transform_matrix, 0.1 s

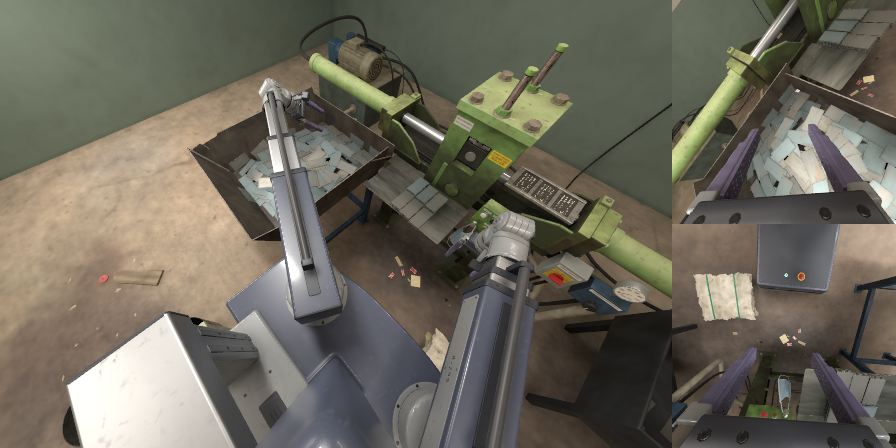R 459 -38 914, 0 0 -100, 0 100 0, 80. L 516 718 989, 70 -20 -68, -60 -67 -43, 70. Camera 4 50 1596, 33 36 -87, 74 -67 0
right matrix: -1.000 0.001 0.001 0.459 0.001 1.000 -0.001 -0.038 -0.001 -0.001 -1.000 0.914; gripper: 0.080
left matrix: 0.374 -0.604 0.703 0.516 -0.716 -0.670 -0.196 0.718 0.590 -0.430 -0.683 0.989; gripper: 0.070

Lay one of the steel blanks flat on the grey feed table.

right matrix: -1.000 0.001 0.001 0.459 0.001 1.000 0.000 -0.038 -0.001 0.000 -1.000 0.915
left matrix: 0.471 -0.475 0.743 0.498 -0.583 -0.800 -0.142 0.767 0.662 -0.367 -0.654 0.996
